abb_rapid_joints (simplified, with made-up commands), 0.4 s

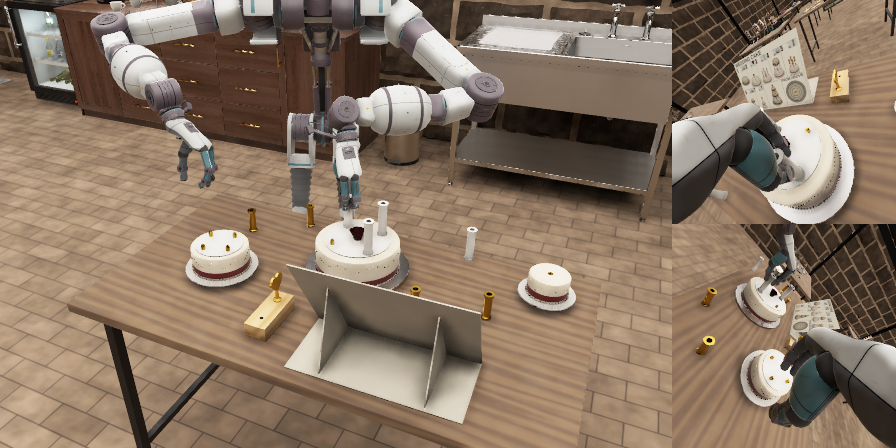R joints 68 79 -73 119 77 -40 -25, 573 -337 997, 24 -13 -96, 50 87 1, 62, tips 21 17 153, 30 98 154, 6 99 155. L joints 67 42 -77 119 26 -92 87, 610 103 942, 0 0 -100, -97 -26 0, 14, tips 22 -40 153, 29 -74 154, 6 -74 154. Torso joints 551. Base. Camera 2110 132 1750, -86 -3 -51, -3 100 -1
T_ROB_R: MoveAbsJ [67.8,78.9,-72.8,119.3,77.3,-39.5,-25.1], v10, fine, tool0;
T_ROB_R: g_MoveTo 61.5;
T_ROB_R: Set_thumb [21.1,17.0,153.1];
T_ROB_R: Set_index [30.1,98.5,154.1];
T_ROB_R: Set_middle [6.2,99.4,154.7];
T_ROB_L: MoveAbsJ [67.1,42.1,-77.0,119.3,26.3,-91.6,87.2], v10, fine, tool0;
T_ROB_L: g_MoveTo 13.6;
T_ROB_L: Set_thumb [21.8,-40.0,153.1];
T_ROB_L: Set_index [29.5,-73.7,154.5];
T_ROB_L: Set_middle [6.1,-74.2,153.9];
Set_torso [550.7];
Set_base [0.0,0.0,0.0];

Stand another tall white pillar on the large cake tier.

T_ROB_R: g_MoveTo 61.7;
T_ROB_R: Set_thumb [20.9,17.2,153.1];
T_ROB_R: Set_index [30.1,98.7,154.1];
T_ROB_L: g_MoveTo 15.6;
T_ROB_L: Set_thumb [21.7,-39.0,153.1];
T_ROB_L: Set_index [29.5,-74.7,154.4];
T_ROB_L: Set_middle [5.9,-74.8,153.7];
Set_base [0.1,0.2,0.0];
